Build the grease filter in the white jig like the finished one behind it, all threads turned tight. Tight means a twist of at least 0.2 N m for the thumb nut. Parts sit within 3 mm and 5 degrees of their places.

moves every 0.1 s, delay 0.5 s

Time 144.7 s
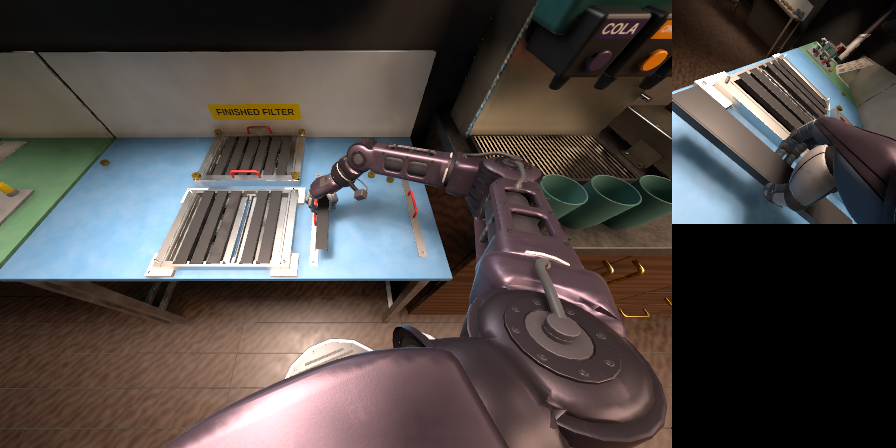C556 R487625350499600500400499499027t513519604i520559605m505559605r492535547l481535542e567572320 E480556

R440499495e443501499
R441499495e442501495
R449505496e448503491
R464516497e461508488
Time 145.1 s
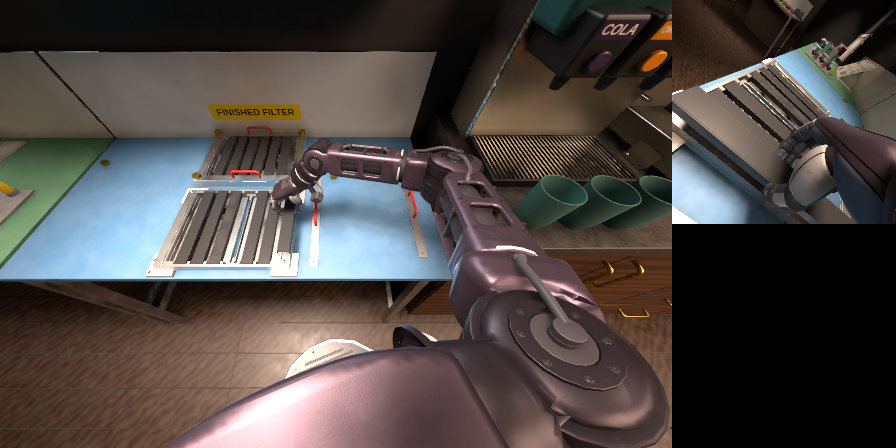C556 R463625348499600499400499499027t513519604i520559605m505559605r492535547l481535542e547573326 E480556

R481519498
R493511499
R499503499
hold
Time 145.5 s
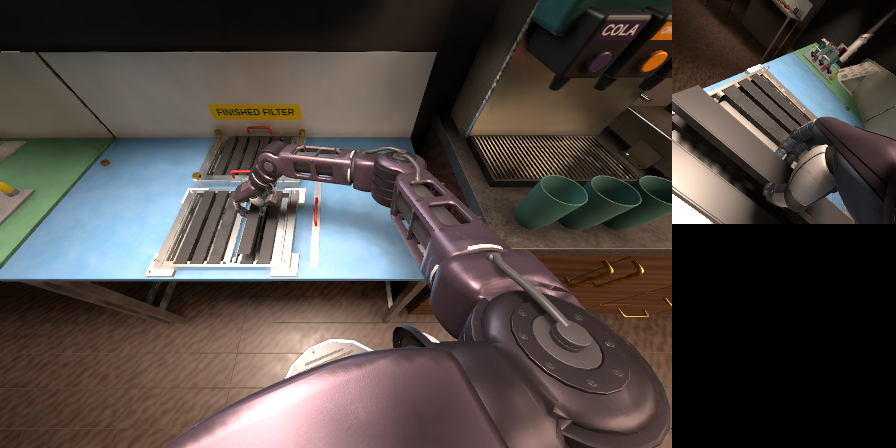C556 R439626346499600499400499499028t513519604i520559605m505559605r492535547l481535542e524574326 E480556

hold
R500502499500500501500
R501505499
R501507499501500501500
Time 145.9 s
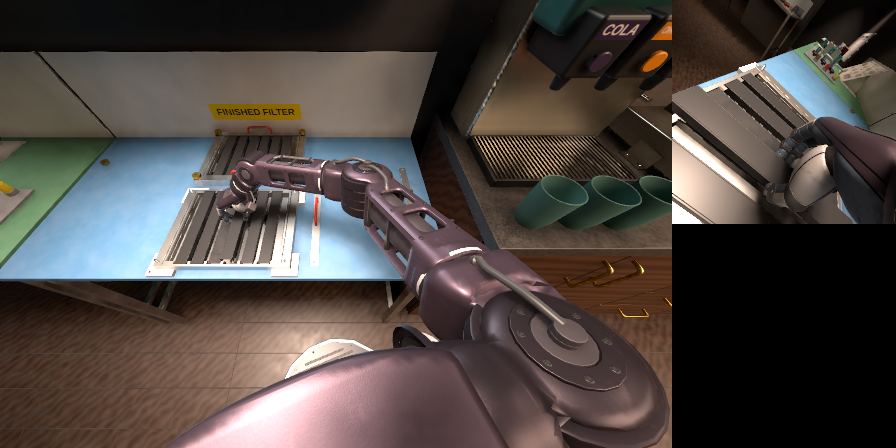C556 R429631345499600500400499499028t513519604i520559605m505559605r492535547l481535542e513576322 E480556

R500508499
R500509498
R500509498
R500505499500500500500
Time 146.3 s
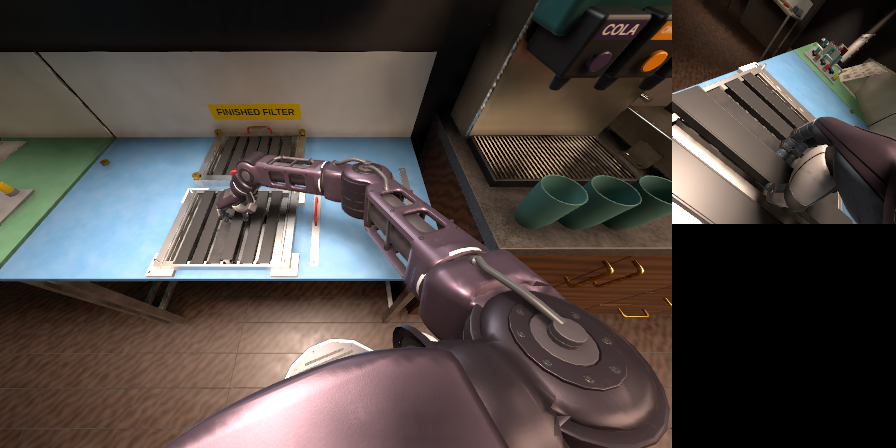C556 R429632345498600500400498499028t513519604i520559605m505559605r492535547l481535542e513577322 E480556

R500502499
hold
hold
Rt501507499i500496499m500497499
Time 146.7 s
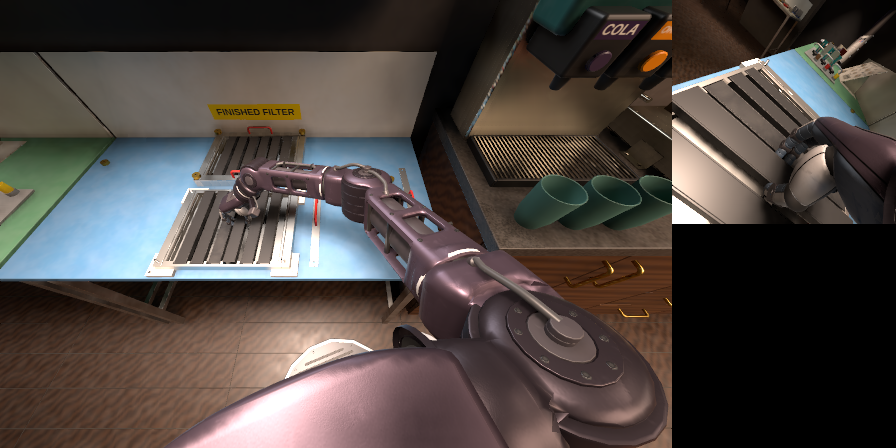C556 R429635345497600501400497499028t513519604i520559605m505559605r492535547l481535542e513579321 E480556

Rt500501500i500501500m500500501
Rt500498500i500502500m500502500
Rt500498500i500503500m500503500
hold
Rt500498500
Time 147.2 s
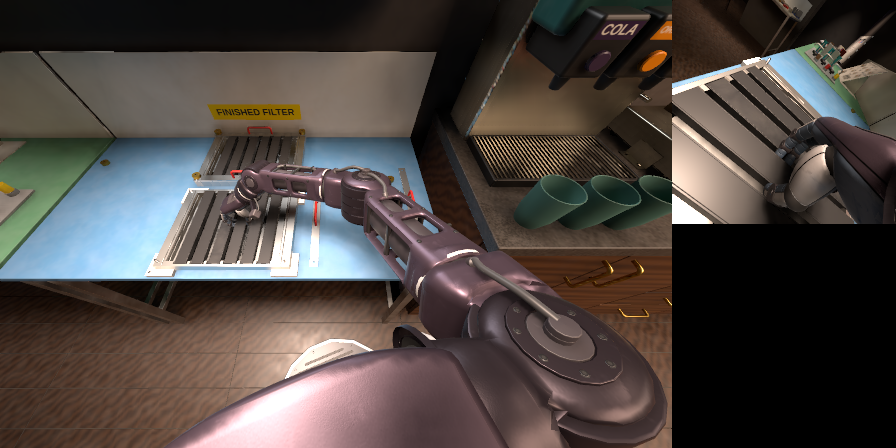C556 R429636345496600501400496499027t513519604i520559605m505558605r492535547l481535542e512580321 E480556

Rt500497500m500503501
hold
Rm500504501
Rt500496500i500501500
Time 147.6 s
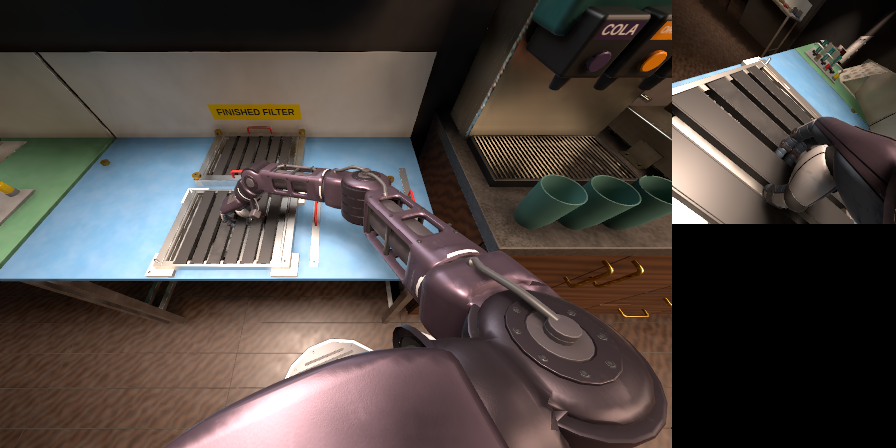C556 R429636345497600501400497499030t513518604i520561605m505559605r492535547l481535542e512580321 E480556

R500498499m500505501
R500491499t500495500
R504483500m500505501
R510476501500501499500t500498500i500501500m500501500r500500501l500499501
R524478503500502498500t500501500m500499500l501498502
R541488505500503497500t500502500r500499505l500499503e541489512
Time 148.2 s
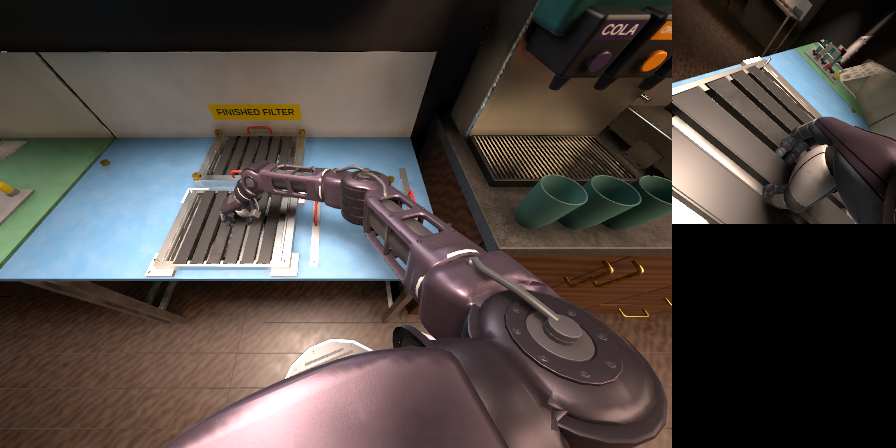C556 R429636345497600501400497499030t513518604i520561605m505560605r492535547l481535542e512580321 E480556

R553497507500503497500r500499504l501498504e550492510
R558500508500503497500m500499500l500499505
R559500508500504496500r500500502
R558500508500504496500
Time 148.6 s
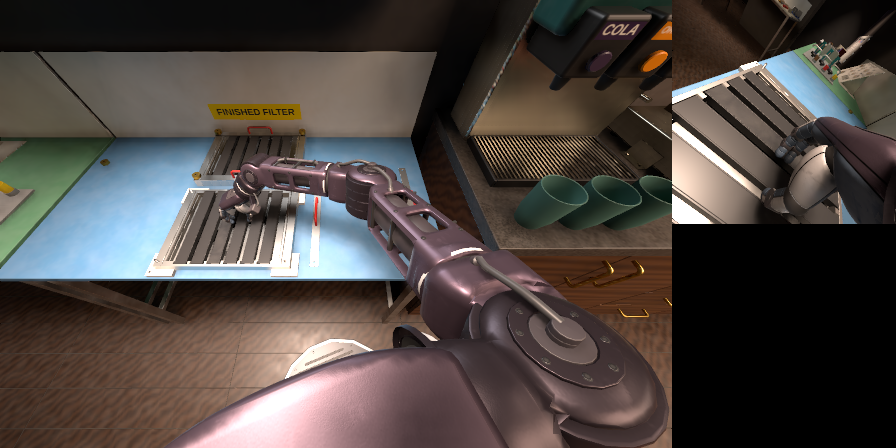C556 R431631346497600501400497500037t513513604i520562605m505565606r492535547l481535543e516577323 E480556

R558500508500504496500r500500502l501500501
R558500508500504496500l501500501
R558500508500504495500r500500502e543490491
R557501508500504495500e541489489
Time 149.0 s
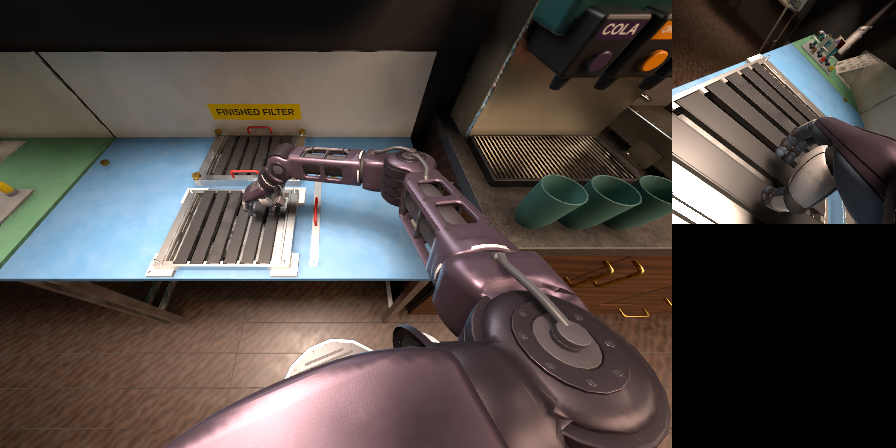C556 R450628349501600501400501504035t513515604i520563605m505563605r492534552l482533547e534573327 E480556

R557500508500504496500
R557500508500504496500
R557500508500504496500
R557500508500504496500
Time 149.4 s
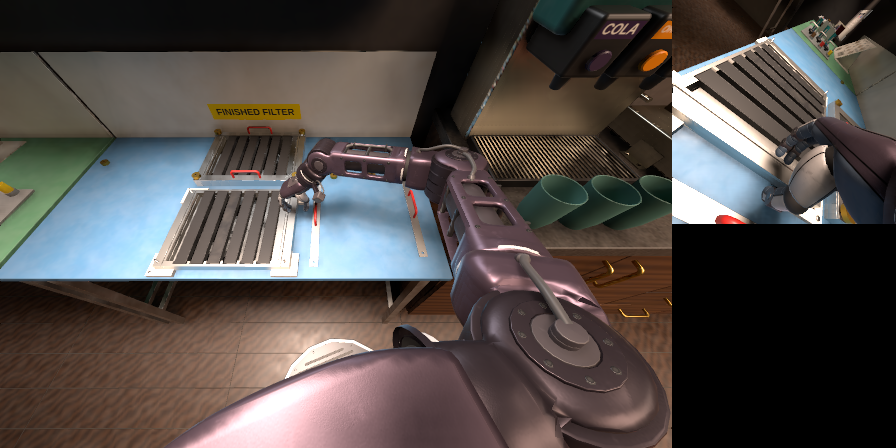C556 R474628353506600502401506510035t513515604i520563605m505563605r492534554l482533549e554572325 E480556

R556500509500504496500
R557500509501504496500
R558500508501504496500
R558499508500504495500e522489483
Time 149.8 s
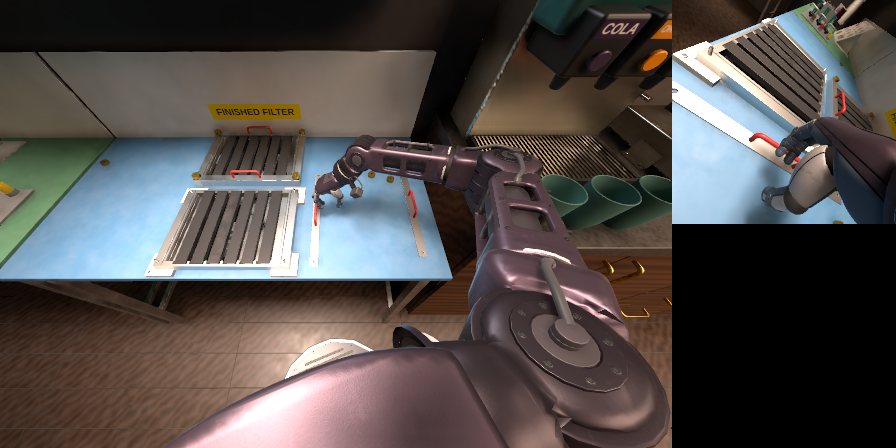C556 R497628356512599501402511516035t513515604i520563605m505563605r492534555l482533550e570568320 E480556

R557499509500504495500
R556500509501504496500
R552503508500503496500
R544505506500503497500
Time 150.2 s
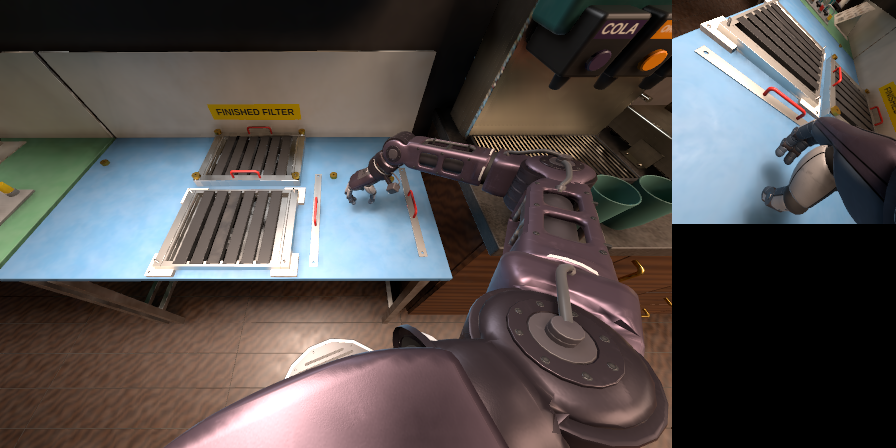C556 R521628360517599501404516521035t513515604i520563605m505563605r492534555l482533550e583565312 E480556

R530506504500502498500
hold
R503500500
hold
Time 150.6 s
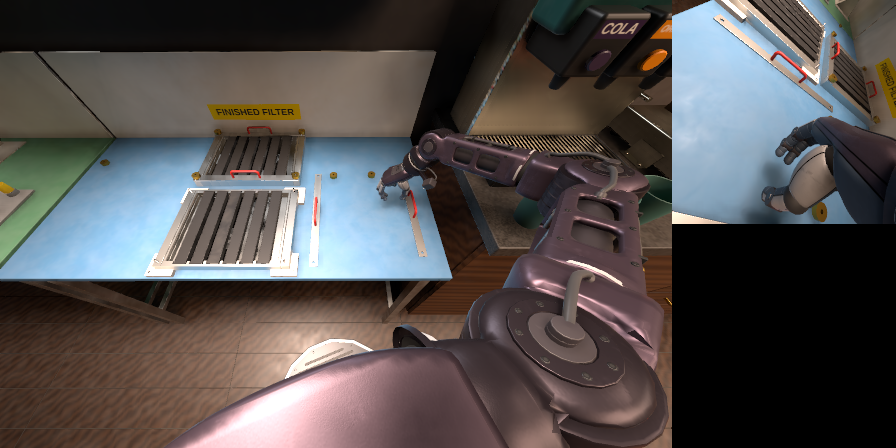C556 R545628364522597501406521527035t513515604i520563605m505563605r492534555l482533550e591562306 E480556

hold
R501506501501501499500t500504500i500495500m500495500
R502512501
R502514500t500504500i500495500m500495500
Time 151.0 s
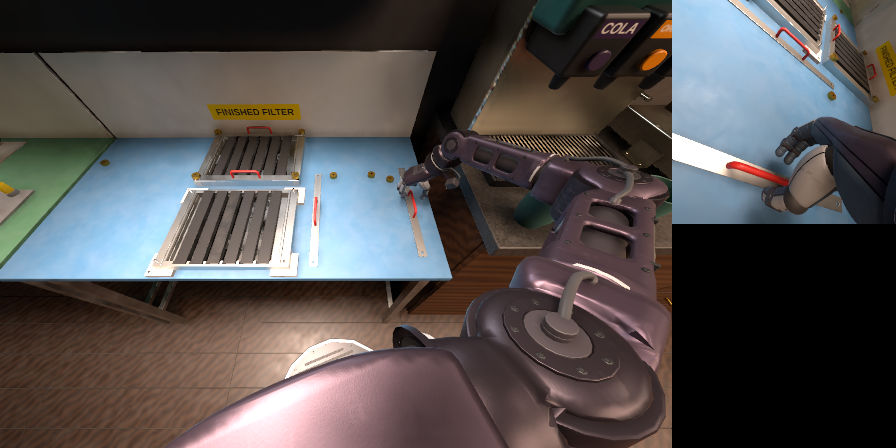C556 R558630366525597500407524529035t513515604i520563605m505563605r492534555l482533550e593562303 E480556

R502512500t500504500i500497500m500497500
R502511500
R502511499t500499500
R501507499t500504500i499497500m500497499
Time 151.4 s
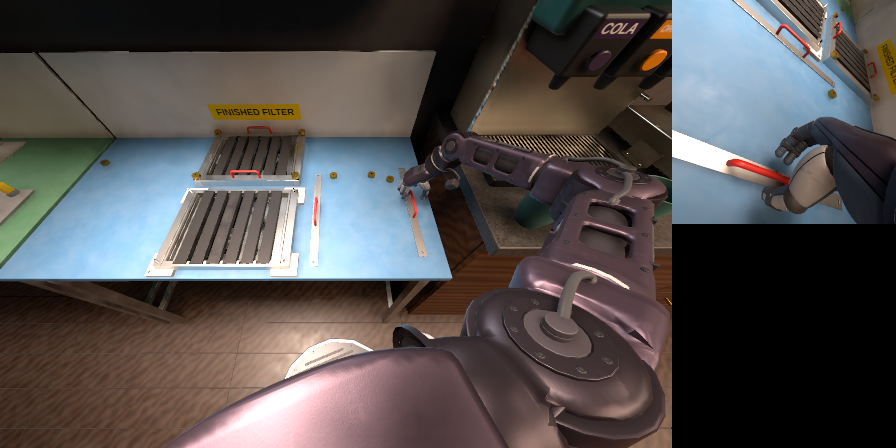C556 R559632367526597500408524530031t513517604i520561605m505560606r492534555l482533550e593562304 E480556

Rt500502500i500499500m501500500
Rt500505499i499498499m500498499
Rt499500500i500501500m500501500
R500499499
